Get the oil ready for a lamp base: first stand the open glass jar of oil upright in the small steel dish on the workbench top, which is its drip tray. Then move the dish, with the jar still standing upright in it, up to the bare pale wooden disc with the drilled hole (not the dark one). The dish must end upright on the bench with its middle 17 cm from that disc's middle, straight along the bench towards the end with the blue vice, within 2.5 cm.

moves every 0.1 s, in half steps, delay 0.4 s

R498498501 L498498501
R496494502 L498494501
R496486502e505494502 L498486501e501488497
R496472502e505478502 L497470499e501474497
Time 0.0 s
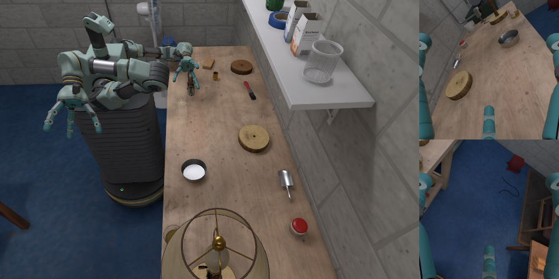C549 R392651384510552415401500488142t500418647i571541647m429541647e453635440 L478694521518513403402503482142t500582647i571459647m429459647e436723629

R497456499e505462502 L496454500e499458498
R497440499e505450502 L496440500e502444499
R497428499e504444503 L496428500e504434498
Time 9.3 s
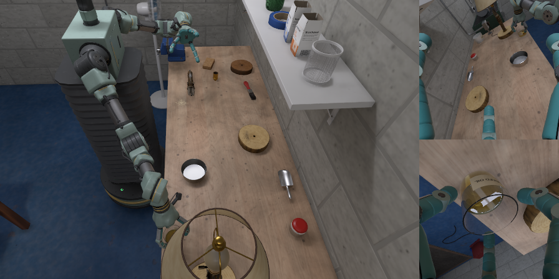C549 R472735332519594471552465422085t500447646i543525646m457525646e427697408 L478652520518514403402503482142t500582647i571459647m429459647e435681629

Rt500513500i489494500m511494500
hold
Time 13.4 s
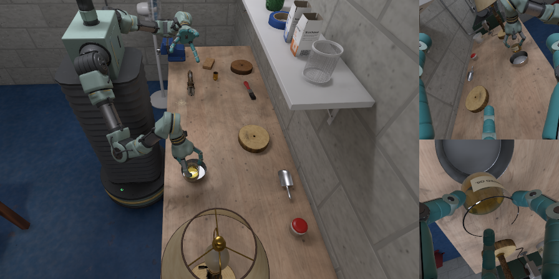C549 R486720400530594482581465453066t500459646i535520646m464520646e414709411 L478652521518514403402503482142t500582647i571459647m429459647e435681629

hold
R497496504
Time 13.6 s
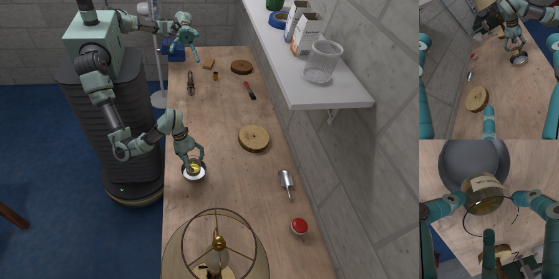C549 R487721406530594483582465455066t500459646i535520646m464520646e415710413 L478652521518514403402503482142t500582647i571459647m429459647e435681629

hold
hold
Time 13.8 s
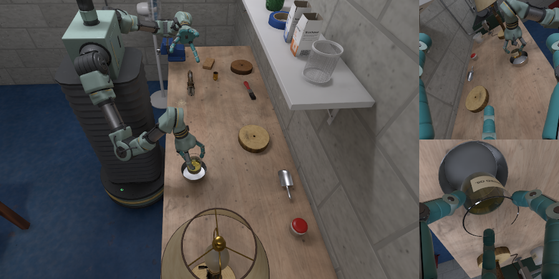C549 R488722409530594483583465456066t500459646i535520646m464520646e416711414 L478652521518514403402503482142t500582647i571459647m429459647e436681629

hold
R497506504
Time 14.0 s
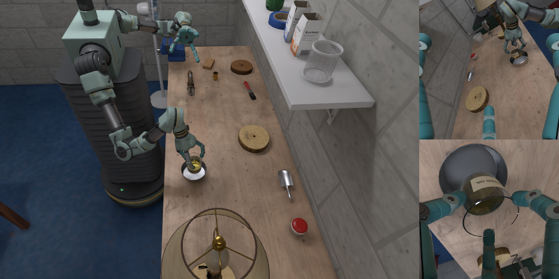C549 R488722409530594483583465455066t500459646i535520646m464520646e416711414 L478652521518514403402503482142t500582647i571459647m429459647e436681629

R495516504
R494534507e494532540
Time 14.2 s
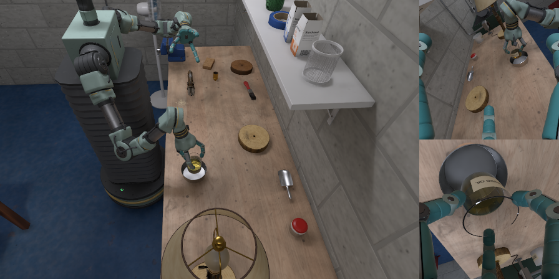C549 R488722409530594484583466455066t500459646i535520646m464520646e416711414 L478652520518514403402503482142t500582647i571459647m429459647e435681629

R495548504e492540554
R495550504i478489493e495542560
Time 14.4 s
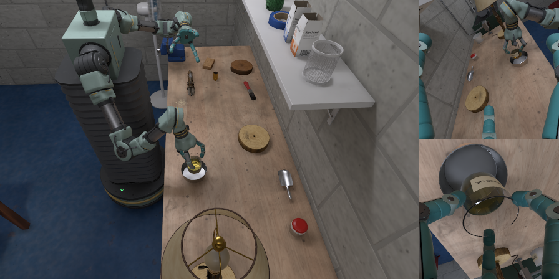C549 R488722409530594484583466455066t500459646i535520646m464520646e416711414 L478652521518514403402503482142t500582647i571459647m429459647e435681629

R497546504e497536559
R496536502
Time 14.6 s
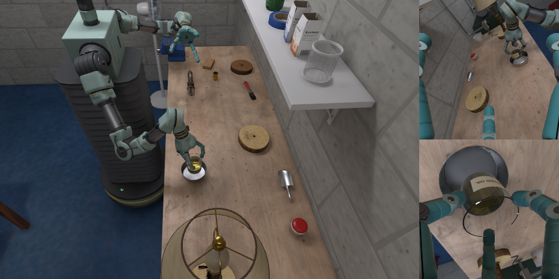C549 R488724410530594484583466455066t500459646i535520646m464520646e416712416 L478652521518514403402503482142t500582647i571459647m429459647e435681629

R496526502
hold
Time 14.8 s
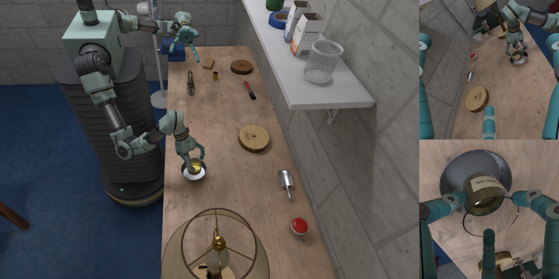C549 R488727410530594484583466455066t500459646i535520646m464520646e415715419 L478652521518514403402503482142t500582647i571459647m429459647e435681629

hold
R498498501
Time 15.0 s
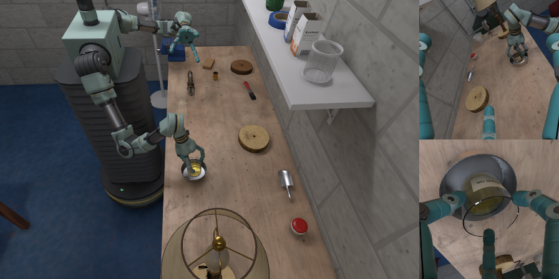C549 R488731410530594484583466455066t500459646i535520646m464520646e414718423 L478652521518514403402503482142t500582647i571459647m429459647e435681629

hold
hold
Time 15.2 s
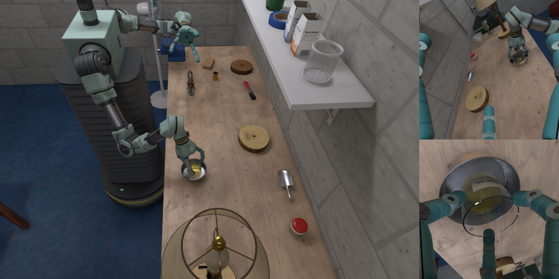C549 R488734410530594484583466455066t500459646i535520646m464520646e414720427 L478652521518513403402503482142t500582647i571459647m429459647e435681629

hold
hold
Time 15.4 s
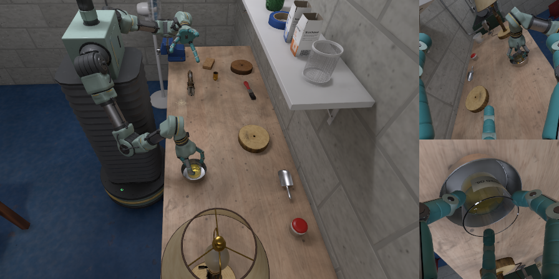C549 R488734410530594484582466455066t500459646i535520646m464520646e414721428 L478652521518513403402503482142t500582647i571459647m429459647e435681629

R498498501
hold
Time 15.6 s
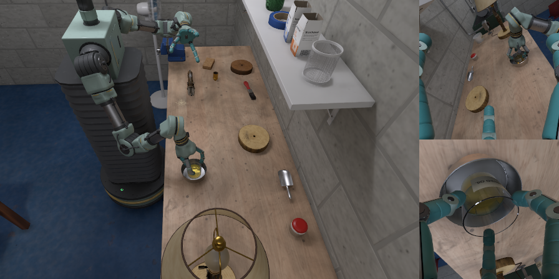C549 R488734410530594484582466455066t500459646i535520646m464521646e414721428 L478652521518513403402503482142t500582647i571459647m429459647e435681629

hold
hold
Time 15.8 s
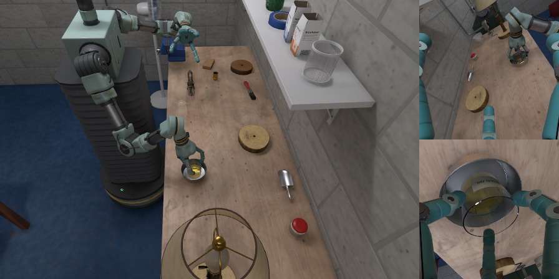C549 R488734410530594484583466455066t500459646i535520646m464521646e414721428 L478652521518513403402503482142t500582647i571459647m429459647e435681629

R498498501500500500500t500509498i489494497m512493497
Rt500499500i499500500m500500501
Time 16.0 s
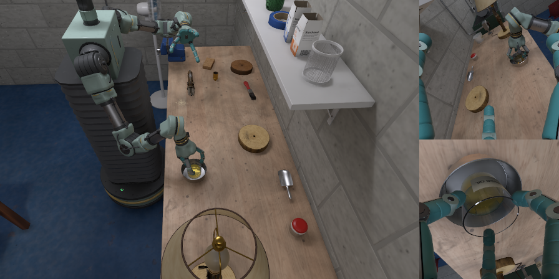C549 R488734410530594484583466455066t500459646i535520646m464521646e414721428 L478652521518513403402503482142t500582647i571459647m429459647e435681629

R498498501501500502500t500498500i501501500m499501500
Rt500497500i502501500m498501500
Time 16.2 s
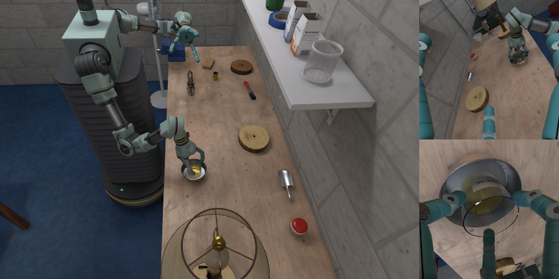C549 R488734410530594484583466455066t500459646i535520646m464521646e414721428 L478652521518513403402503482142t500582647i571459647m429459647e435681629

R500490500503500505500t500497500i503501500m498501500
R500484500504500509500t500495500i505502500m496502500
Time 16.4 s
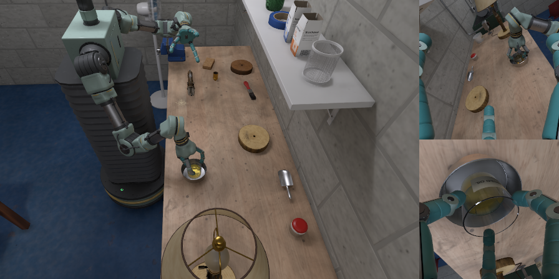C549 R488734410530594484583466455067t500459646i535521646m463521646e414721428 L478652521518513403402503482142t500582647i571459647m429459647e435681629

R502476499507498515500i504502500
R500474500507498515500m498501500
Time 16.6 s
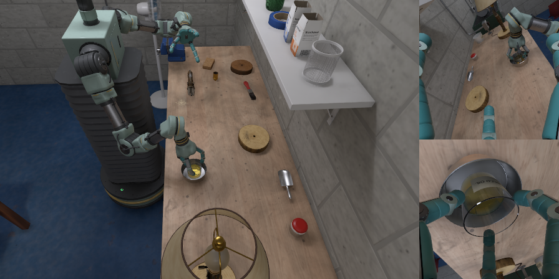C549 R488734410530594484583466455070t500457646i536522646m462522647e414721428 L478652521518513403402503482142t500582647i571459647m429459647e435681629

R499478498508500512500
hold
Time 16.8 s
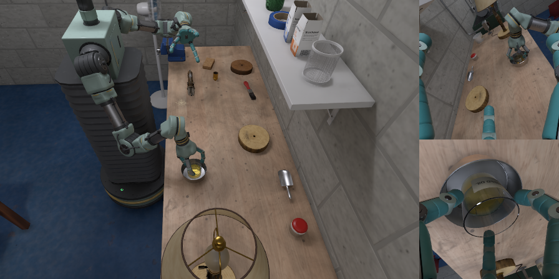C549 R488734410529595484583467455073t500456646i538522646m461523647e414720427 L478652521518513403402503482142t500582647i571459647m429459647e435681629

hold
R496496502500500500500
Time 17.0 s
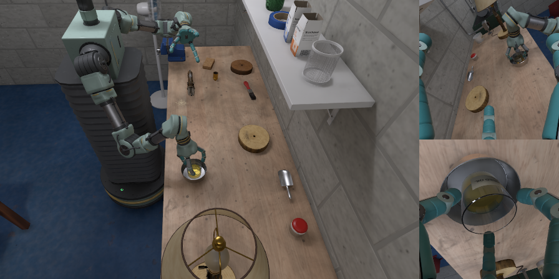C549 R488733410525596486585471455079t500453646i541523646m458524647e415718424 L478652521518513403402503482142t500582647i571459647m429459647e435681629

hold
hold
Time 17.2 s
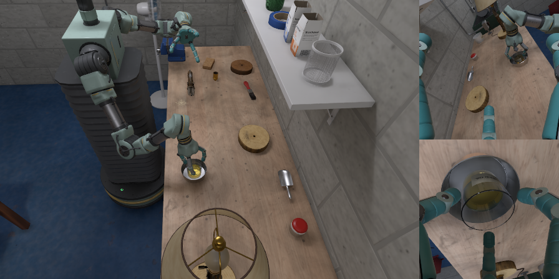C549 R488731410522597488585475454080t500452646i541524646m458524647e417714419 L478652521518513403402503482142t500582647i571459647m429459647e435681629

Rt500496500i504502500m497502499
R496500502t500487500i511507500m489506499
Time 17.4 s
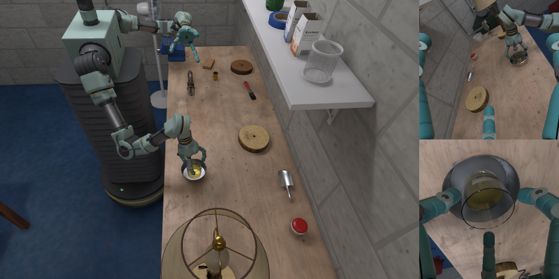C549 R488731410521597489585476454080t500452646i541524646m458524647e417713418 L478652521518514403402503482142t500582647i571459647m429459647e435681629

R497502504t500480500i518510500m483510500
R495504504t500475500i522513500m478513500
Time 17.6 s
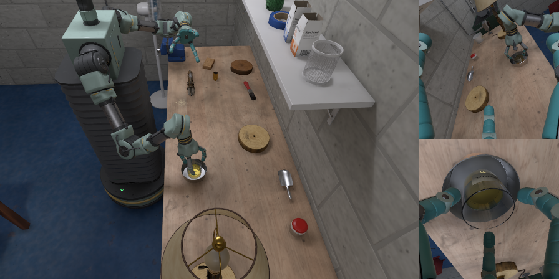C549 R488731410521597488585476454080t500452646i541524646m458524647e417713418 L478652521518513403402503482142t500582647i571459647m429459647e435681629

R494512505t500483500
R492522506
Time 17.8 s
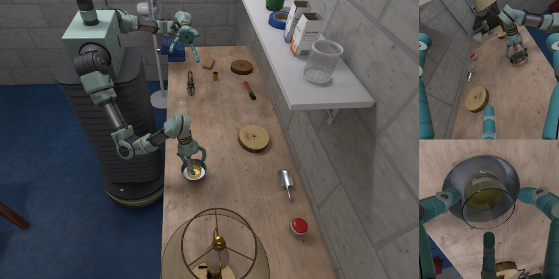C549 R488731410521597488585476454084t500450646i543525646m457525647e417713418 L478652521518513403402503482142t500582647i571459647m429459647e435681629

R494538505t500497500
R497548504t500499500
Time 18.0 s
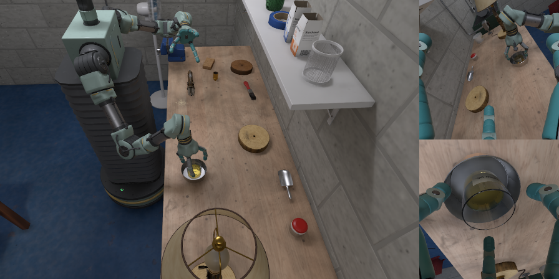C549 R488731410521597488585476454111t500436647i555531647m445531647e417713418 L478652521518514403402503482142t500582647i571459647m429459647e435681629

R500548500
R500540500
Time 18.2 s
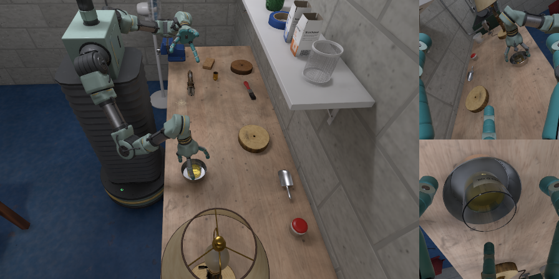C549 R488732410521597488585476454136t500424647i566538647m434538647e417714419 L478652521518514403402503482142t500582647i571459647m429459647e435681629

R500524500e502514528
hold
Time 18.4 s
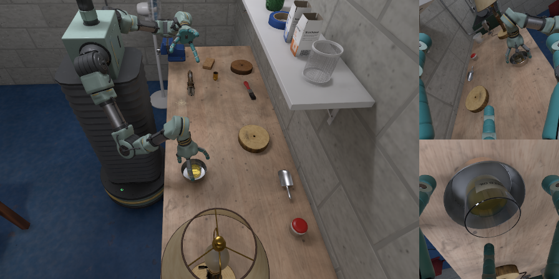C549 R487735411521597488585476454139t500422647i567539647m433538647e416716421 L478652521518514403402503482142t500582647i571459647m429459647e435681629

R498502501
hold
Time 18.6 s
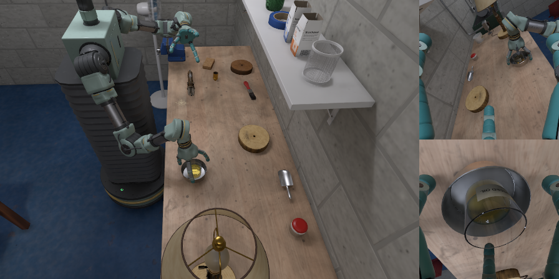C549 R487739410521597489585476454139t500422647i567539647m433538646e416719426 L478652521518514403402503482142t500582647i571459647m429459647e435681629

hold
Rt500505500i496498500m504498500
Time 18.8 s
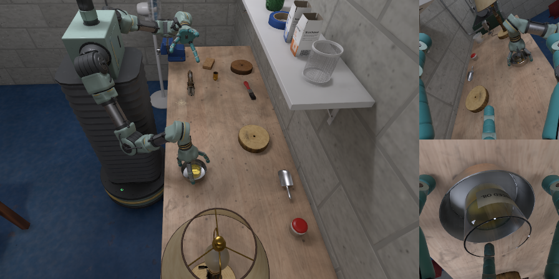C549 R488742411521597488585476454139t500422647i567539647m433539646e416721429 L478652521518513403402503482142t500582647i571459647m429459647e435681629

Rt500513500i490494500m511494500
Ri490494500
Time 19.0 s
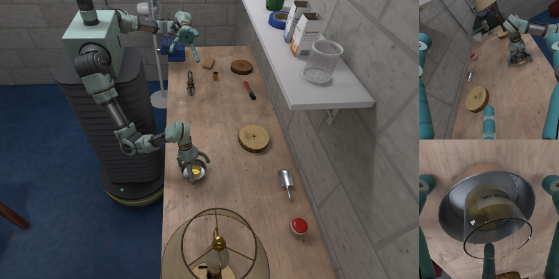C549 R488742410521597488585476454139t500422647i567539647m433539646e416721429 L478652521518513403402503482142t500582647i571459647m429459647e435681629

Rt500508500i490494500m510494500
Rt500505500i490494500m499501500
Rt500504500i501500500
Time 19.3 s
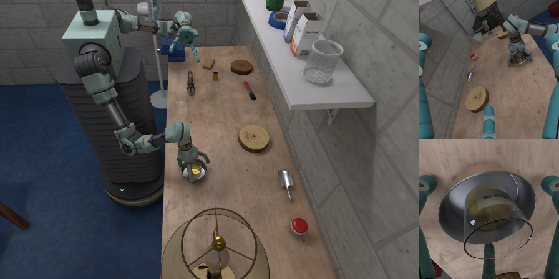C549 R488742410521597488585476454133t500425647i564537647m436537647e416721429 L478652521518513403402503482142t500582647i571459647m429459647e435681629

Rt500499501i492496501m510494501
Rt500506502i482489501m521488501
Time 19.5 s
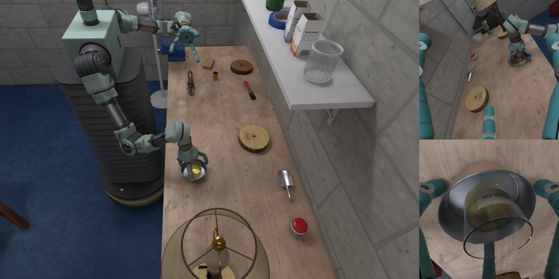C549 R488742410521597488585476454116t500434647i557533647m442533646e416721429 L478652521518513403402503482142t500582647i571459647m429459647e435681629

Rt500514502i473484499m528484499
Rt500516501i475487499m525487499
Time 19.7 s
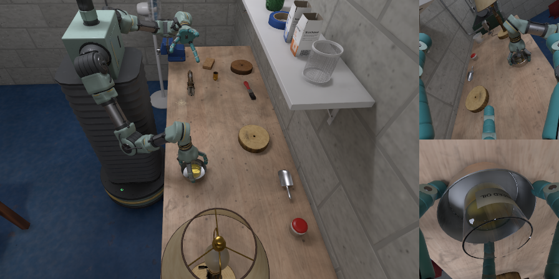C549 R488742410521597488585476454115t500436647i555532646m442533646e416721429 L478652521518513403402503482142t500582647i571459647m429459647e435681629

Rm524488499
hold
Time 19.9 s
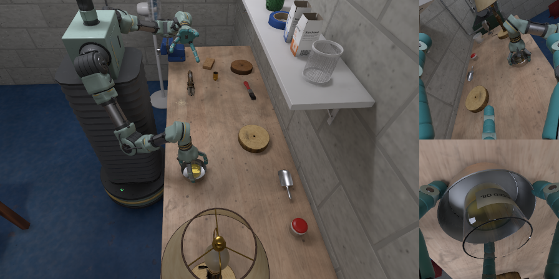C549 R488742410521597488585476454114t500435647i556532647m443532647e416721429 L478652521518513403402503482142t500582647i571459647m429459647e435681629

Ri475487499
hold
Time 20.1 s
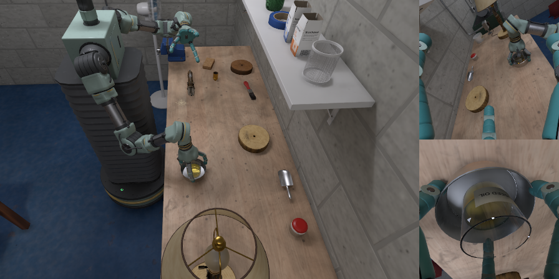C549 R488742410521597488585476454111t500435648i555530647m445530647e416721429 L478652521518513403402503482142t500582647i571459647m429459647e435681629

hold
R496488502
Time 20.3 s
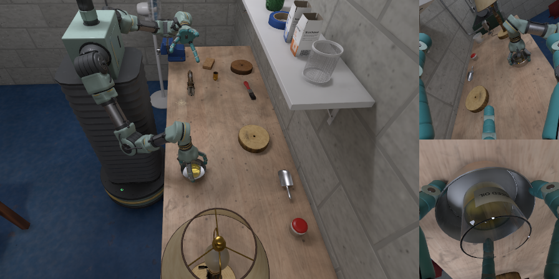C549 R488742410521597488585476454111t500435648i555530647m445530647e416721429 L478652521518513403402503482142t500582647i571459647m429459647e435681629

R496476502
R498454501
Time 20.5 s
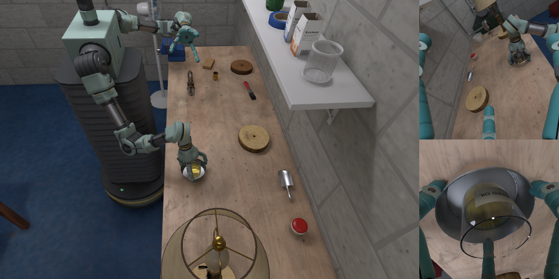C549 R488742410521597488585476454111t500435648i555530647m445530647e416721429 L478652521518513403402503482142t500582647i571459647m429459647e435681629

R502434504499498498500
R509420514499494498500
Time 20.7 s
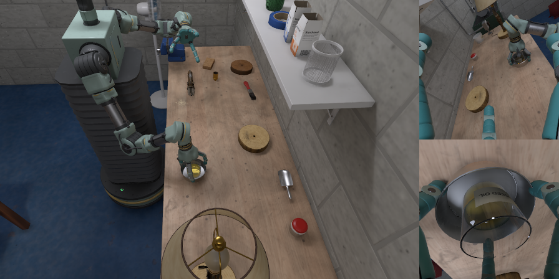C549 R488742410521597488586476454111t500435648i555530647m445530647e416721429 L478652521518513403402503482142t500582647i571459647m429459647e435681629

R515416528500492500500i476486499
R527428549500488500500
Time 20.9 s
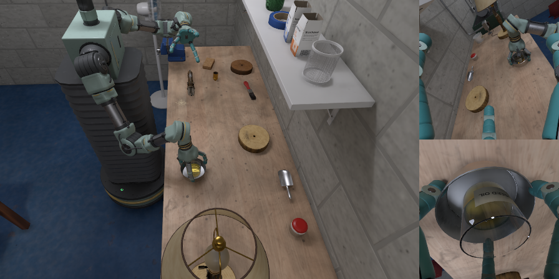C549 R487741411521597488585476454111t500435648i555530647m445530647e416720428 L478652521518514403402503482142t500582647i571459647m429459647e435681629

R538444568500486500500
R551466591500482500500
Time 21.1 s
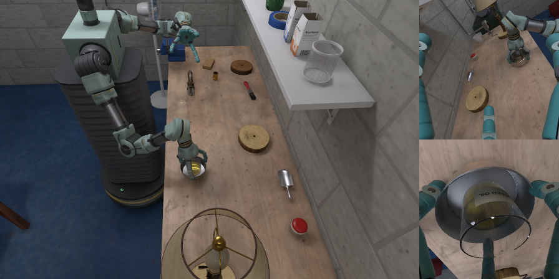C549 R488736411521597488586476454111t500435648i555530647m445530647e416718425 L478652521518514403402503482142t500582647i571459647m429459647e435681629

R563480607502480499500
R570490617502476499500e580490567
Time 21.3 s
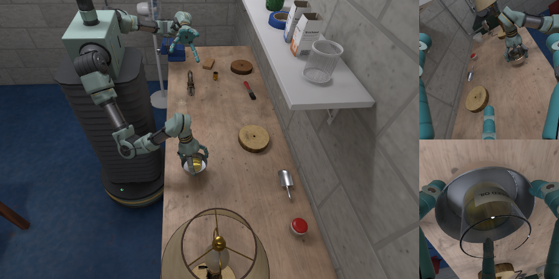C549 R489730413522597489587475456111t500435648i555529647m445530647e418714419 L478652520518514403402503482142t500582647i571459647m429459647e435681629

R574494622502474499500e580494582
R574494622500472500500e577492590
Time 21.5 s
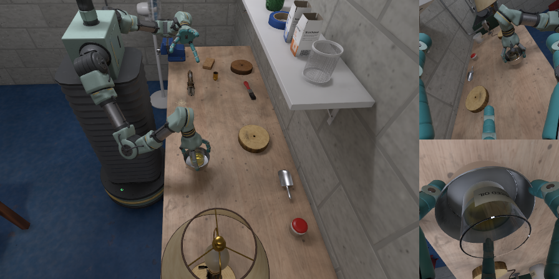C549 R492726418522597489588475460111t500435648i555529647m445530647e421709415 L478652520518514403402503482142t500582647i571459647m429459647e435681629

R573494625500470500500e575492600
R573492625499468498500e572490608
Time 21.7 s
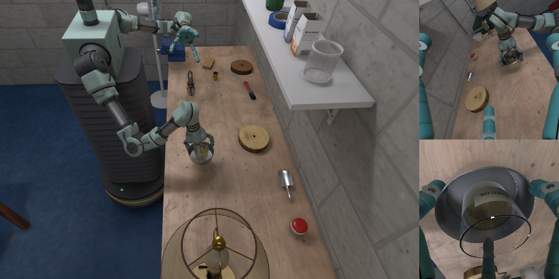C549 R498725426522597491590476464111t500435648i555529647m445530647e426707417 L478652520518514403402503482142t500582647i571459647m429459647e435681629

R573494625499468498500e568488614
R575494624499468498500e565484620
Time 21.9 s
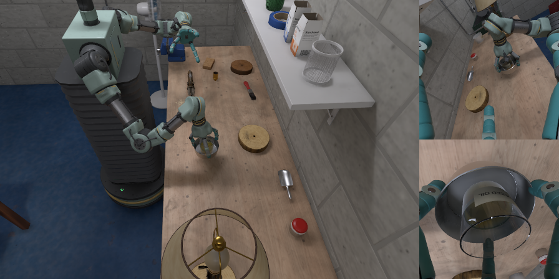C549 R504725435523597492593476471111t500435648i555529647m445530647e432707423 L478652521518514403402503482142t500582647i571459647m429459647e435681629

R574494622500468500500t501516501i476485499e562476623
R574494622500468500500e557470628
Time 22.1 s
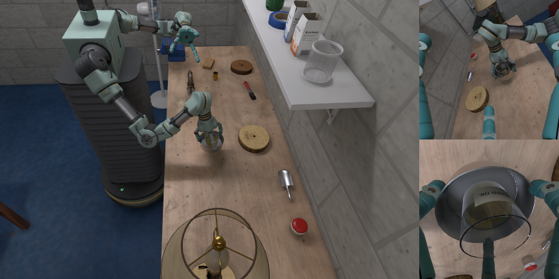C549 R510725444523597494595476478111t500435648i555529647m445530647e438706429 L478652521518513403402503482142t500582647i571459647m429459647e435681629

R573494623502470499500e553462628
R573494625501472497500e549454629
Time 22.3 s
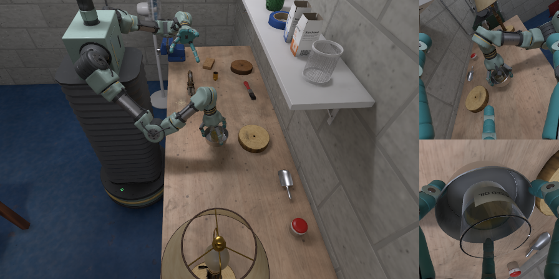C549 R516725453524597496596476486111t500435648i555529647m445530647e443705437 L478652521518513403402503482142t500582647i571459647m429459647e435681629

R573494623501472497500e547442626
R573494623499474498500e546428622
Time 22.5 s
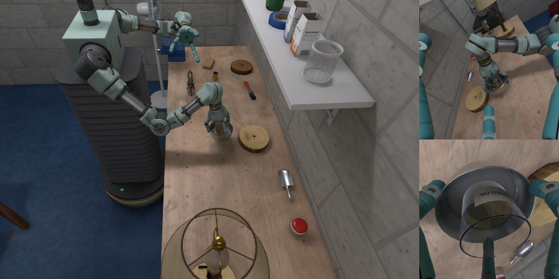C549 R522725463524597498597476494111t500435648i555529647m445530647e448704446 L478652521518513403402503482142t500582647i571459647m429459647e435681629

R571496619499476498500
R566504608499482498500t501516501m522487500
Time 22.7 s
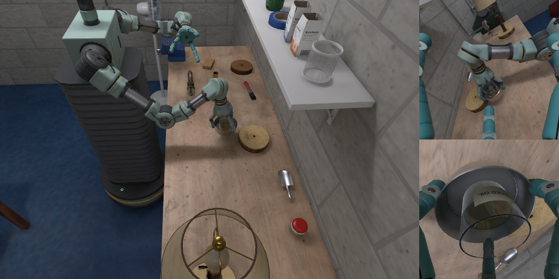C549 R528725472523597500597477502111t500434648i556528647m445530647e452702455 L478652521518513403402503482142t500582647i571459647m429459647e435681629

R555516596501486497500
R541532574501490497500
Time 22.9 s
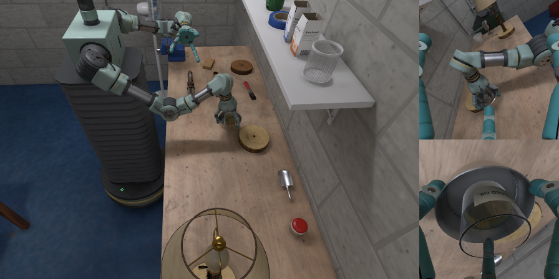C549 R534725481524597502597476509111t500434648i556528647m445530647e456698464 L478652521518513403402503482142t500582647i571459647m429459647e435681629

R526544552
R512544530502496499500
